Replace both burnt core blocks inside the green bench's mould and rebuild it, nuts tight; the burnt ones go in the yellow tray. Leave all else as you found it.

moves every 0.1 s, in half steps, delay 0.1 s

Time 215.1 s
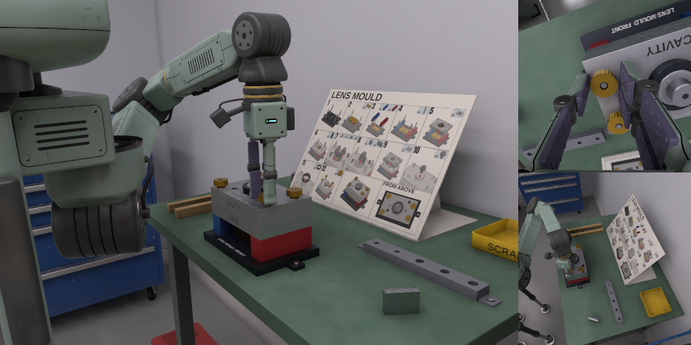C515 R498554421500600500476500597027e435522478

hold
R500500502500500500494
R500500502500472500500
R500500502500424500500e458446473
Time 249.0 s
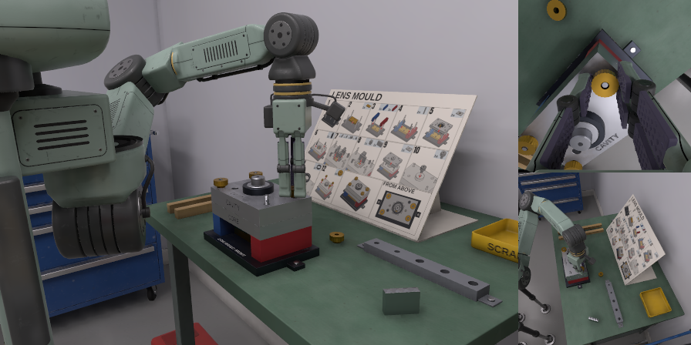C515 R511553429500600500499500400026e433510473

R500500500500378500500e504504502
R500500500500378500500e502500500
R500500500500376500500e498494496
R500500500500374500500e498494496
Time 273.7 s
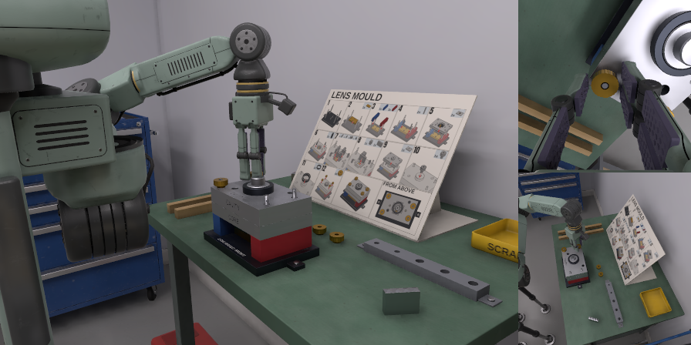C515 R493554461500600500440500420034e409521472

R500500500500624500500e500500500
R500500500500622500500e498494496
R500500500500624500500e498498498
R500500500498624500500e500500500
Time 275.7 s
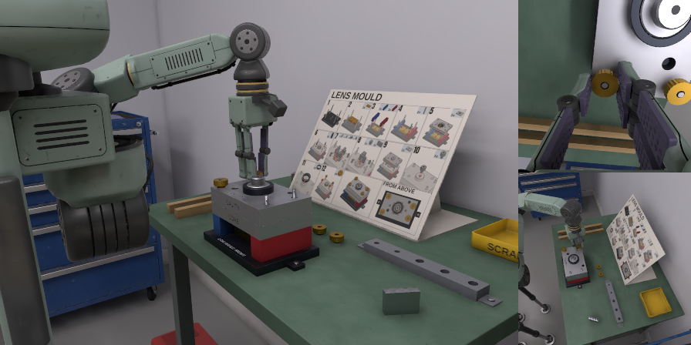C515 R493554461500600500441500419026e406515468

R500500500500376500500e502502502
R500500500500372500500e500506504
R500500500500376500500e500496498
R500500500500376500500e500494496
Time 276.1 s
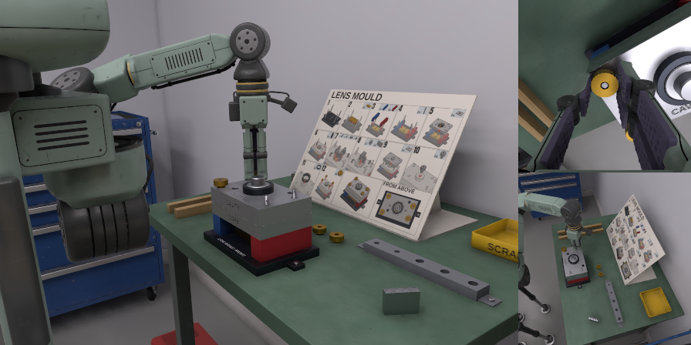C515 R493554461500600500527500404026e406515468

R500500500500378500500e500498498
R500500500500374500500e502504502
R500500500500374500500e502506504
R500500500500376502500e502498500
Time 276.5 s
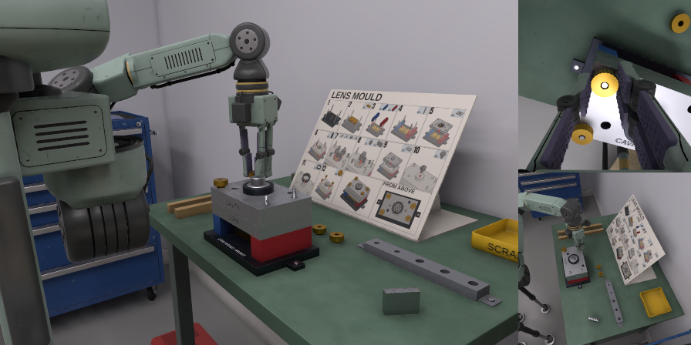C515 R493554460500600500592500461026e406516468

R500500500500378502500e502494498
R500500500500376502500e502498500
R500500500500372502500e502500502
R500500500500374502500e502500502
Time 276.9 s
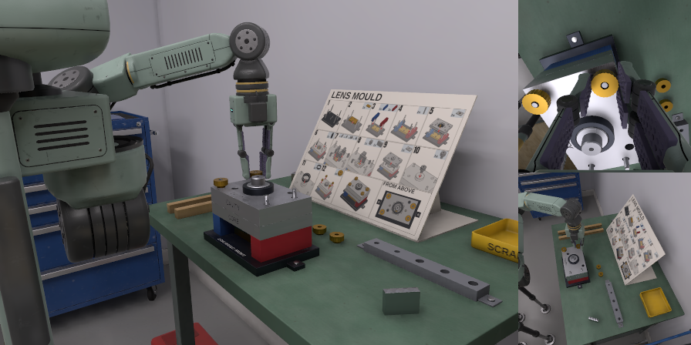C515 R493554460500600500588500547026e406515468

R500500500500384502500e502498500
R500500500500426502500
R500500500500470500500
hold
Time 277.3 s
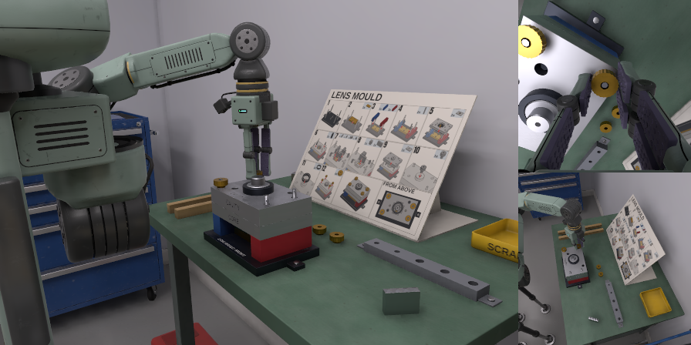C515 R493554460500600500540500592026e406514467

hold
R500500500500500500510
R500500500500500500508
hold
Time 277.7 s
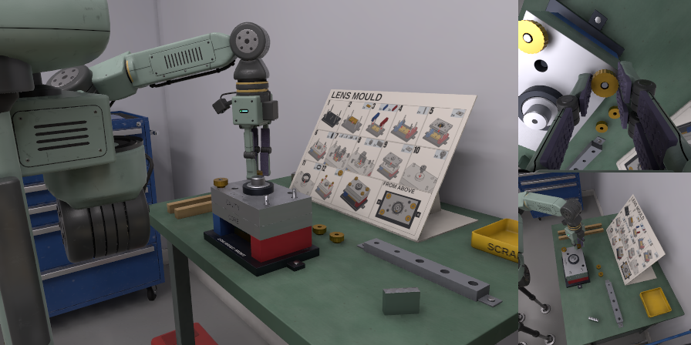C515 R493554460500600500539500592030e406514467

hold
R500500500500510500500
R500500500500550500500e512534521
R500500500500596500500e512534521
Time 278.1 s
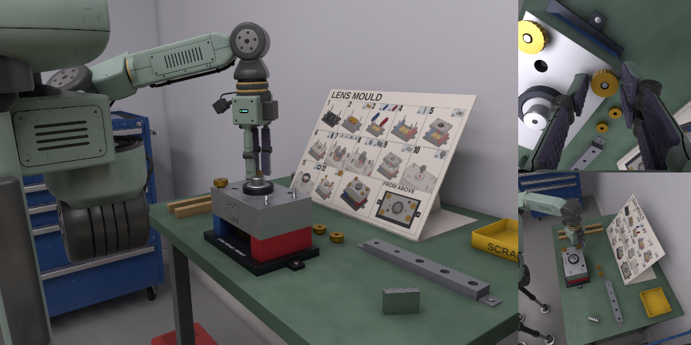C515 R493554460500600500545500589034e407517469

R500500502500620500500e513530519
R500500500500624500500e509516511
R500500500500626500500e506508506
R500500500500624500500e502498500
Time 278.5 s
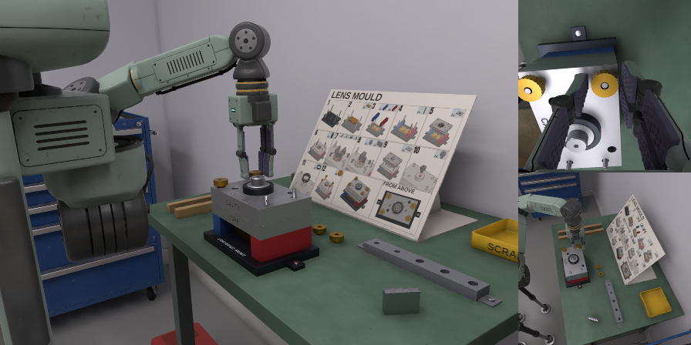C515 R494553461500600500597500526034e408521472

R500500500500624500500e500496498
R500500500500626500500e502504502
R500500500500626500500e502504502
R500500500500624500500e498498498
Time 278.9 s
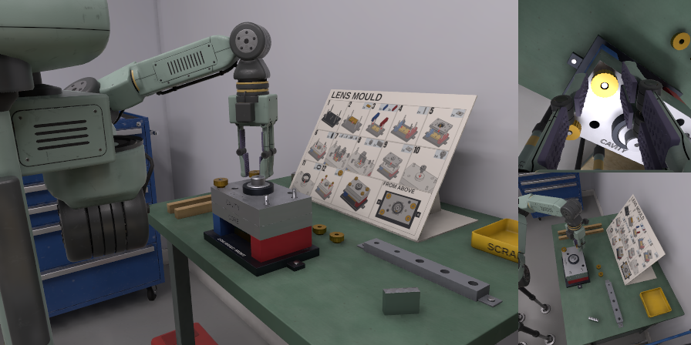C515 R493554461500600500580500440034e409521472

R500500500500626500500e500498500
R500500500500626500500e500502502
R500500500498626500500e500500500
R500500500498626500500e498498498
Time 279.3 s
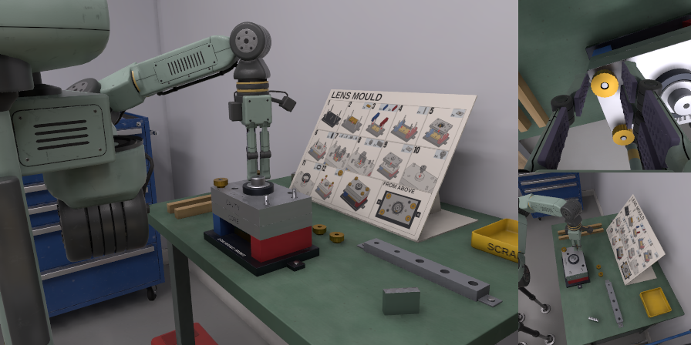C515 R494553461500600500503500400034e409521472

R500500500500624500500e498498498
R500500500500624500500e498496498
R500500500500626500500e498498498
R500500500500626500500e500504502
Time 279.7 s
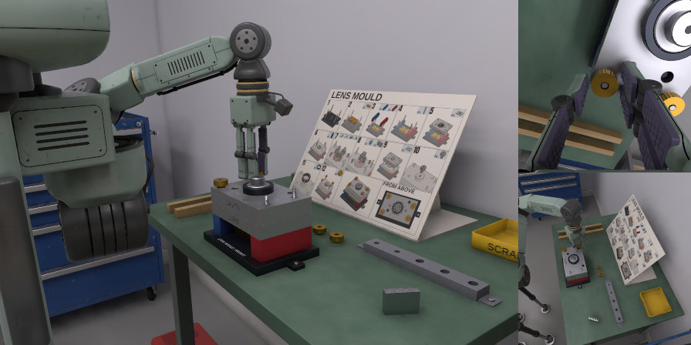C515 R493553461500600500423500436034e408521471

R500500500500624500500e500504502
R500500500498624500500e498500500
R500500500498624500500e500500500
R500500500500614500489e502508504
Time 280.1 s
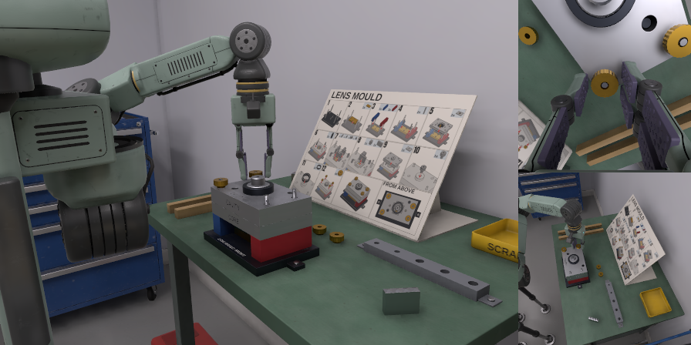C515 R493553461500600500402500519034e408521472

R500500500500576500500
R500500500500532500500
hold
R500500500500490500494
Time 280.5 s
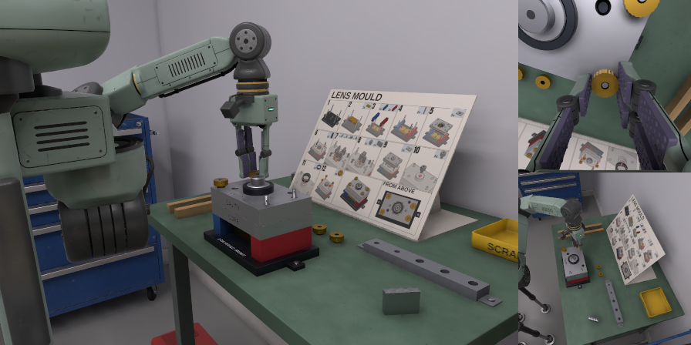C515 R494554460500600500420500561026e409523473

R500500500500448500500e487466481
R500500500500404500500
R498500500500380500500e484460475
R498500500500376502500e495488492
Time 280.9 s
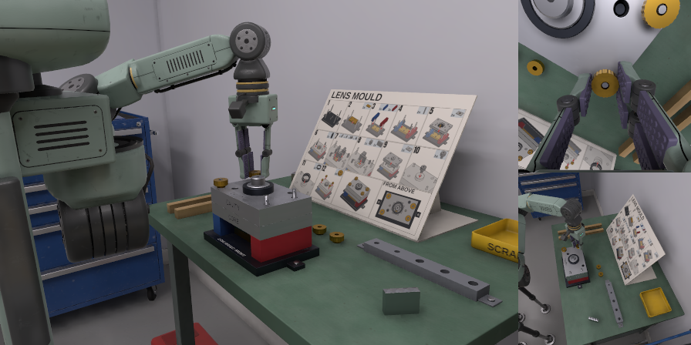C515 R494554461500600500402500518026e406516468

R498500500500378502500e500496498
R500500500500376502500e500496498
R500500500500376502500e500496500
R500500500500374500500e502502502
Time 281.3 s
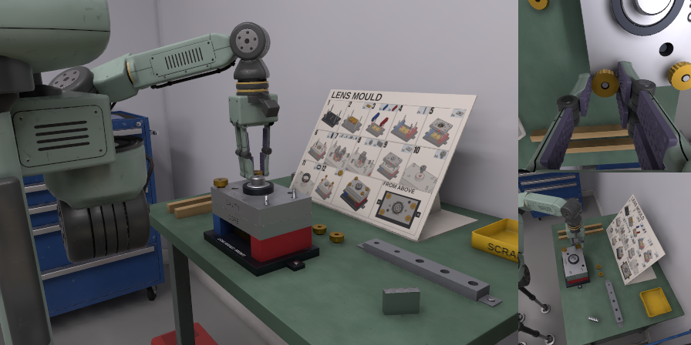C515 R494553461500600500424500435026e406515468

R500500500500376500500e502506504
R500500500500374500500e504508504
R500500500500376500500e498498498
R500500500500374502500e500494498
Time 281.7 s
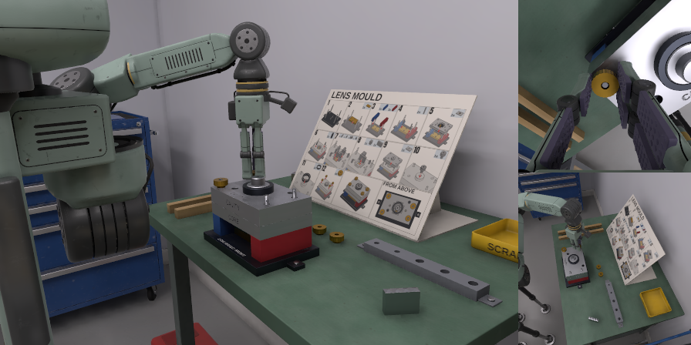C515 R493553461500600500503500400026e406516468

R500500500500372502500e502498500
R500500500500374500500e502502502
R500500500502378500500e502504502
R500500500502376500500e502500500
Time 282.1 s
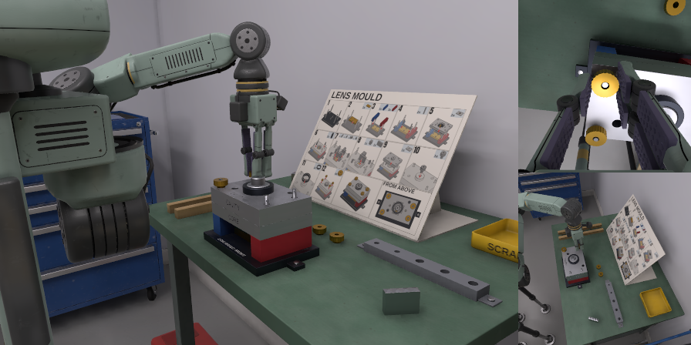C515 R493553461500600500581500441026e406516468

R502500500500374500500e502498500
R502500500500374502500e502496500
R502500500500374502500e500498500
R500500500502376502500e502498500
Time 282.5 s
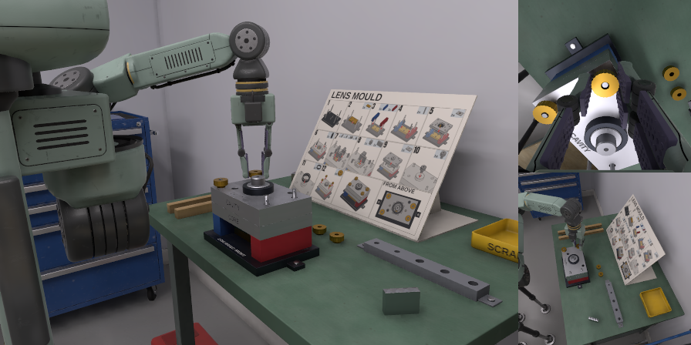C515 R493553460500600500596500527026e406515468

R500500500502378500500e500494496
R500500502500384500500e498498498
R500500502500424500500e502502502
R500500502500470500500
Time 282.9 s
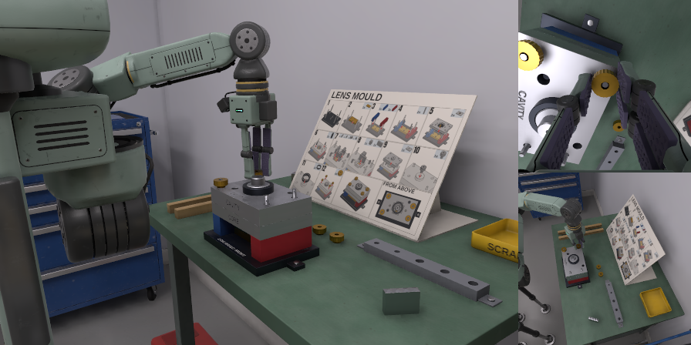C515 R493553460500600500545500589026e406515468

hold
hold
R500500502500500500510
R500500502500500500508
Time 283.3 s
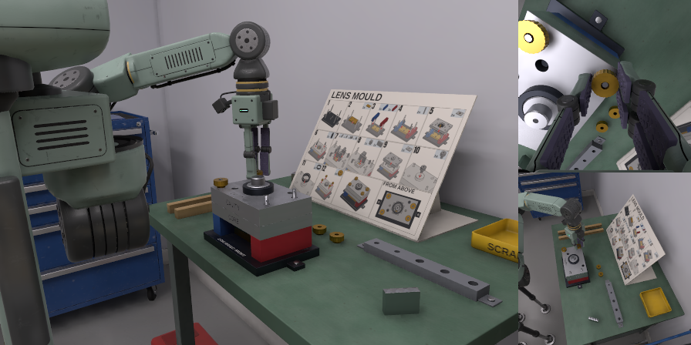C515 R493553460500600500540500592026e406515468

hold
hold
R500500498500510500500
R500500498500550500500
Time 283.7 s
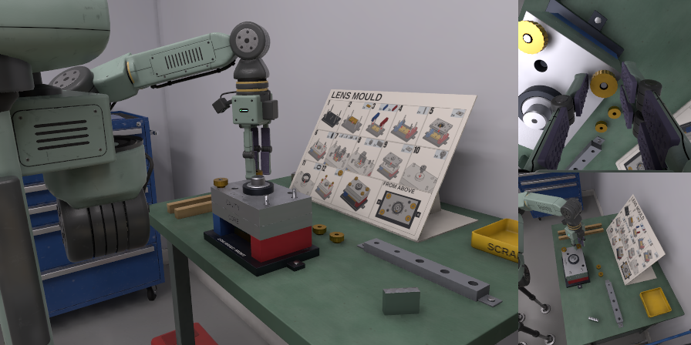C515 R493553461500600500540500592034e406515468

R500500500500596500500e511524515
R500500500500620500500
R500500500500626500500e509520511
R502502500500622500500e502502502
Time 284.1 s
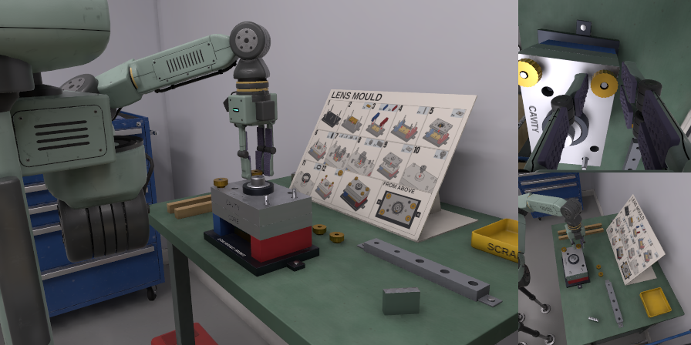C515 R493553460500600500589500546034e409522472

R500500500500622500500e500496498
R498500500500624500500e500500500
R500500500500626500500e500498500
R500500500500626500500e502502502
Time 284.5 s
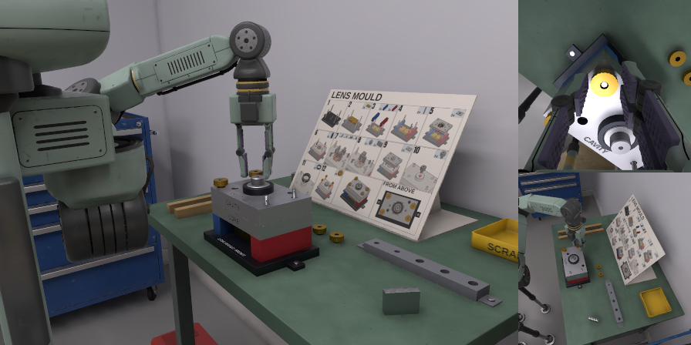C515 R493553461500600500592500460034e409521472

R500500500500626500500e500502500
R500500500500626500500e498498498
R500500500500624500500e496492496
R500500500498624500500e500502502
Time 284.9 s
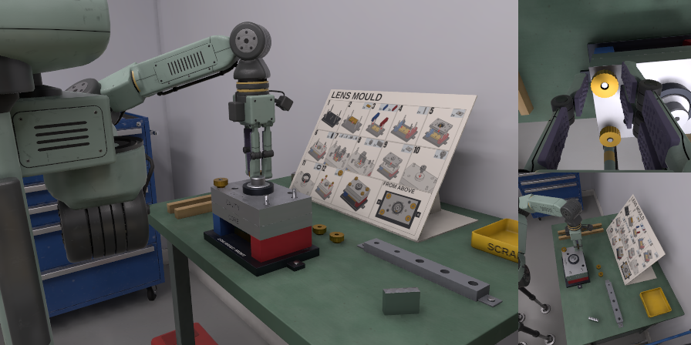C515 R494553460500600500525500403034e408521471

R500500500498624500500e502504502
R500500500500622500500e500500500
R500500500500626500500e496494496
R500500500500626500500e500500500
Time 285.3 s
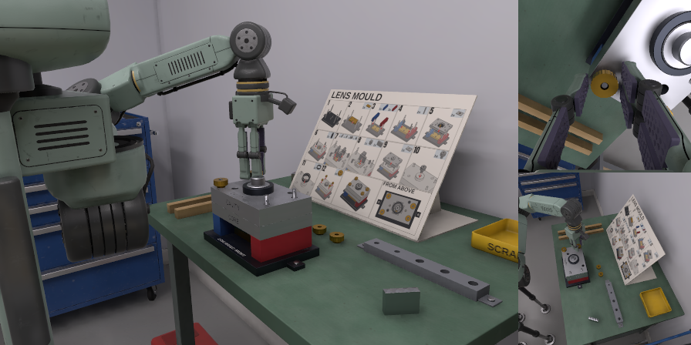C515 R493553460500600500440500420034e408521472

R500500500498624500500e500502500
R500500500500624500500e500504502
R500500500500626500500e500502502
R500500500500626500500e500498500
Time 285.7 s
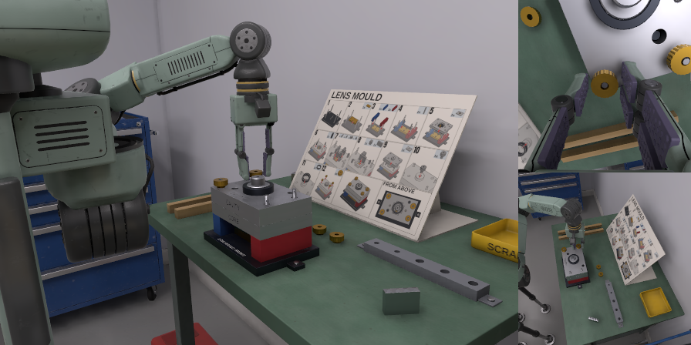C515 R493553460500600500400500497034e409521472

R500500500498616500489e498496498
R500500500500574500500
R500500500500528500500e500498498
R500500500
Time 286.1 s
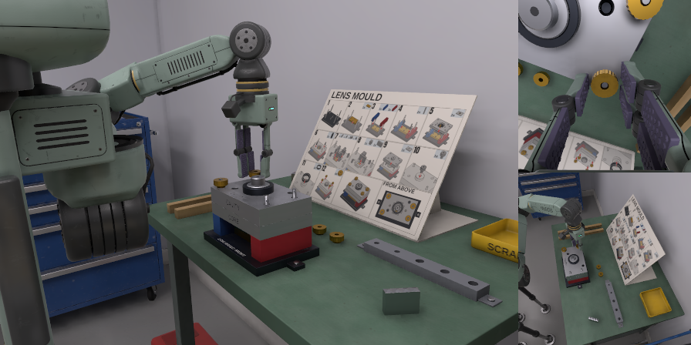C515 R493553460500600500420500560027e409521472

R500500500500490500494
R500500500500450500500
R500500500500404500500e488464479
R500500500500380500500e489468481
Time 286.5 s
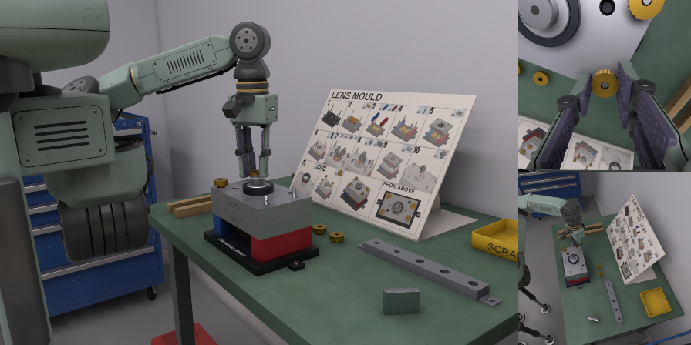C515 R493553460500600500408500540026e407517469

R500500500500378500500e495484490
R500500500500374500500e500498498
R500500500500374500500e502506504
R500500500500374500500e504508506
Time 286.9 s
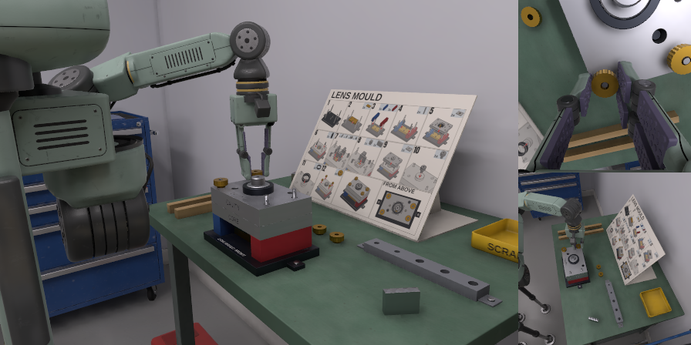C515 R493553461500600500411500454026e406515468

R500500500500376502500e500496498
R500500500500376502500e500494496
R500500500500376500500e500498498
R500500500500376500500e502504504
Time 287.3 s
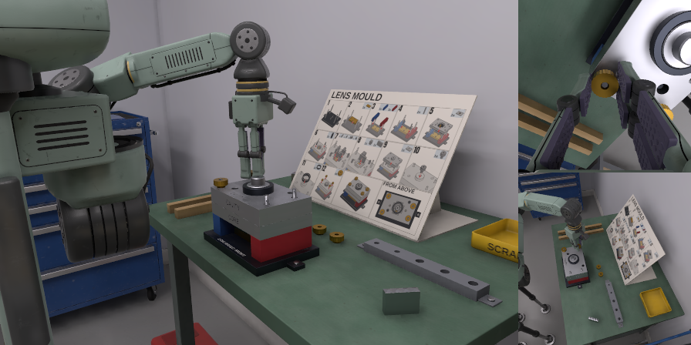C515 R493553461500600500481500402026e406515468

R500500500500376500500e504508506
R500500500500374500500e502500500
R500500500500376502500e500494496
R500500500500374502500e500496498
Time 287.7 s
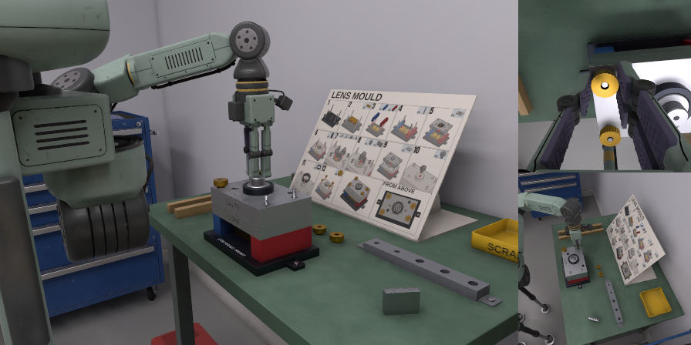C515 R493553461500600500565500424026e406515468

R500500500502376500500e502502502
R500500500502376500500e502504504
R500500500500376502500e502502502
R500500500500374502500e500496498
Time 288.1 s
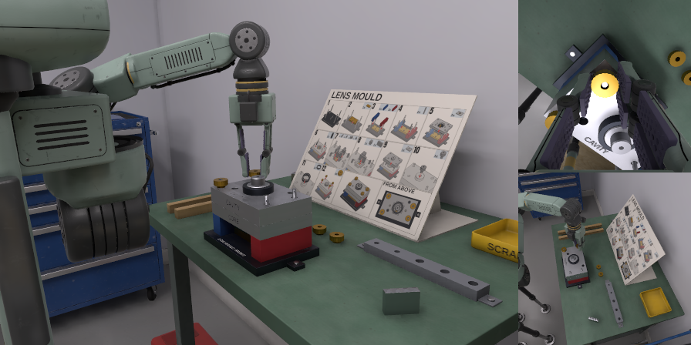C515 R493553461500600500600500503026e406516468

R500500500500372500500e500494496
R500500500500374500500e500496498
R500500500500384502500e504500502
R500500500500424502500e504504504
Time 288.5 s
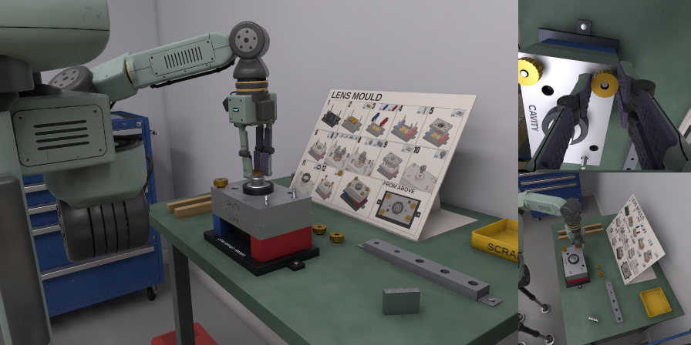C515 R493553460500600500560500580026e406515468

hold
hold
R500500500500500500500
R500500500500500500510
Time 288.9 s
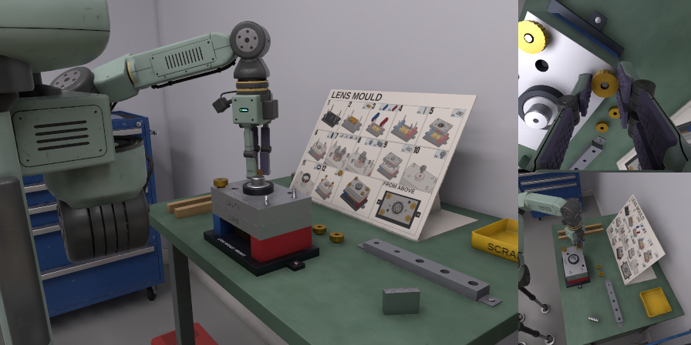C515 R493553460500600500540500592026e406515468

R500500500500500500508
hold
hold
R500500500500508500500
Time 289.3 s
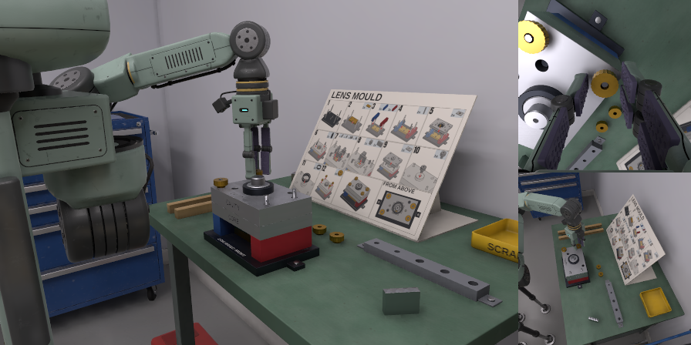C515 R493553460500600500540500592034e406515468

R500500500500550500500e507514510
R500500500500596500500e509524515
R500500500500620500500e511528517
R500500500500624500500e511526515
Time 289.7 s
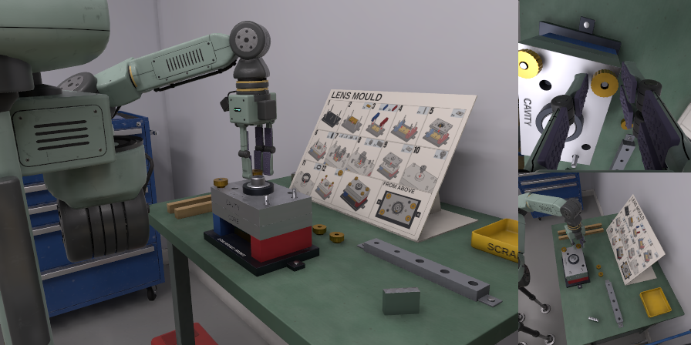C515 R493553461500600500583500556034e408520471

R500500500500624500500e507512508
R500500500500626500500e500496498
R500500500500626500500e496490494
R500500500500622500500e502500500
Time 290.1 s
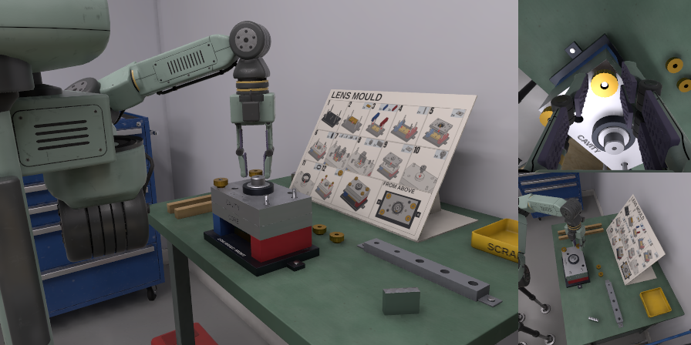C515 R493553460500600500595500470034e408520471

R500500500500626500500e500504502
R500500500500624500500e502504502
R500500500500624500500e500500500
R500500500498624500500e500498500
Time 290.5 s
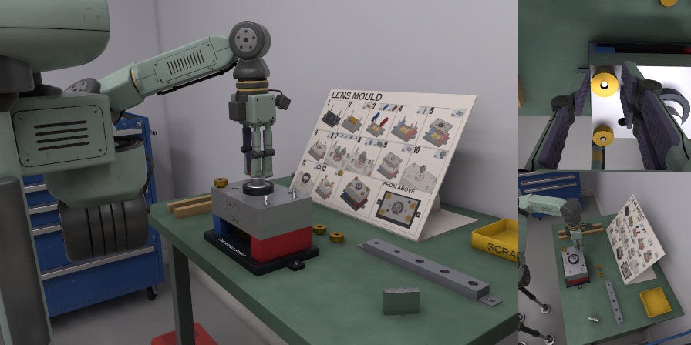C515 R493553460500600500536500407034e409521472

R500500500498626500500e498496498
R500500500500626500500e502504502
R500500500500624500500e502504502
R500500500500624500500e500496498
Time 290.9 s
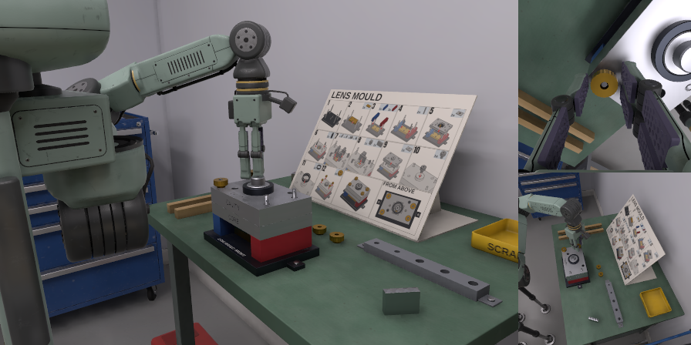C515 R493553460500600500450500414034e409521472

R500500502500626500500e496492496
R500500500500624500500e500502502
R500500500500626500500e502504502
R500500500498624500500e500502500
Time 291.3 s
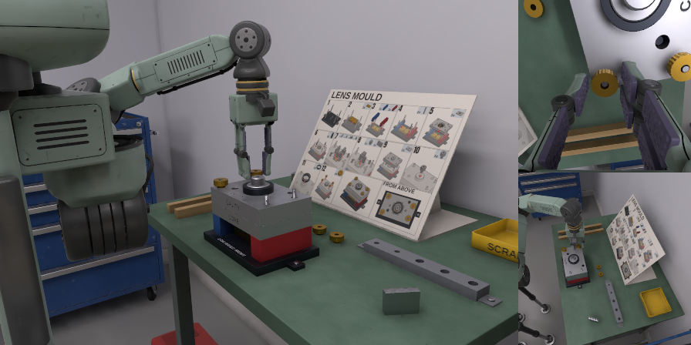C515 R493553461500600500401500487034e409521472

R500500500498622500500e498494496
R500500500500616500489e500500500
R500500500500578500500
Re502502502
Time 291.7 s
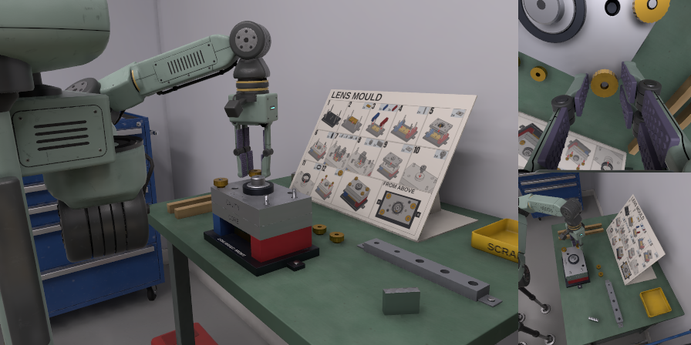C515 R493553461500600500419500558028e409522472

R500500500500504500500
R500500500500492500494
R500500500500450500500
R500500500500404500500
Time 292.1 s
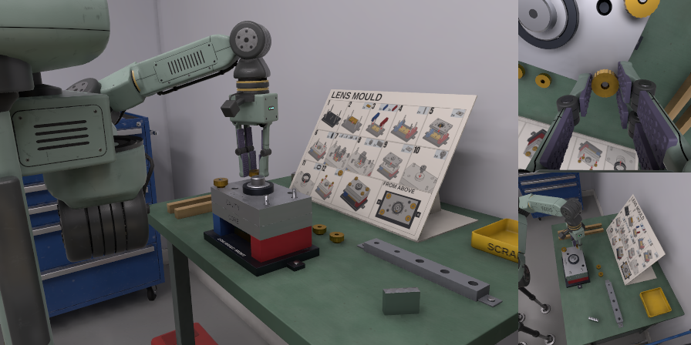C515 R494553460500600500413500549026e408520471

R498500500502378500500e486468479
R498500500502374500500e498492494
R500498500500376502500e502502502
R500498500500376500500e502498500
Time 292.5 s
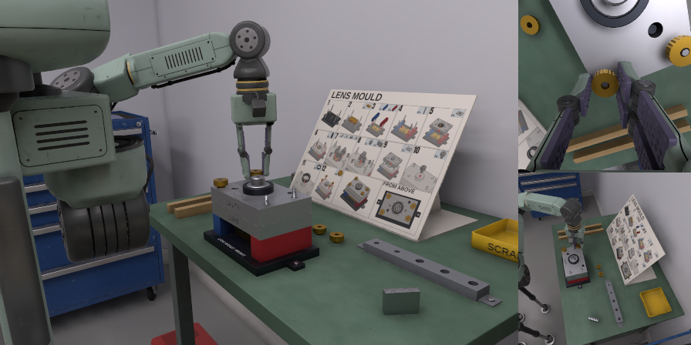C515 R494553461500600500407500463026e407515468

R500498500500376500500e500496498
R500498500500378500500e500498500
R500498500500376500500e500500500
R500498500500376500500e502502502
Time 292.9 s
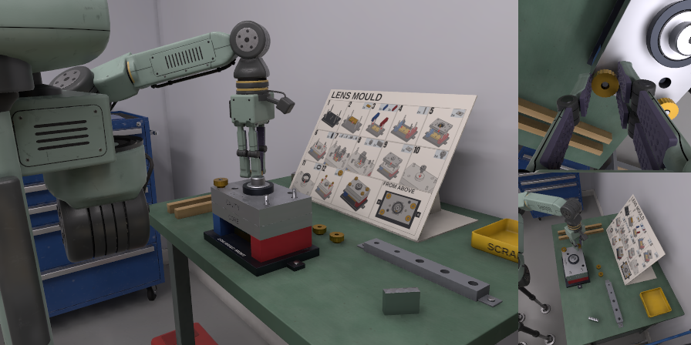C515 R493553461500600500471500404026e406515468

R500496500500376500500e502500500
R500496500500374500500e502498500
R500496500500376500500e502498500
R500496500500374500500e502498500
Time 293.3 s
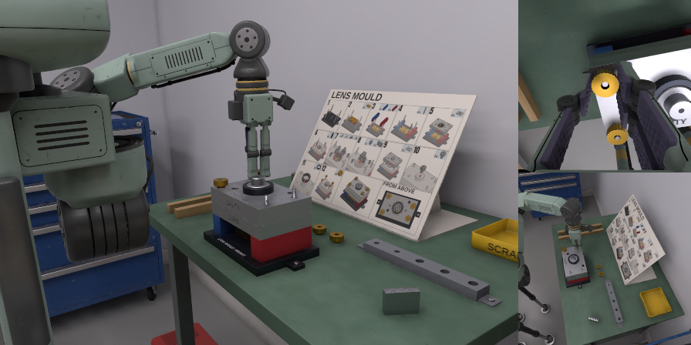C515 R493553461500600500556500417026e406515468

R500496500500374500500e502500500
R500496500500376500500e504500500
R502496500500376502500e504496500
R502496500502374502500e504496500
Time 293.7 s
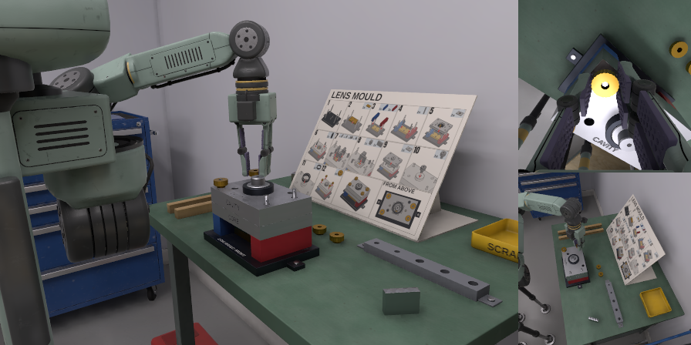C515 R493553461500600499600500493026e406515468

R502494500502376500500e502498500
R500494500502374500500e500496498
R500494500500374500500e500494498
R500494500500384500500e502500502
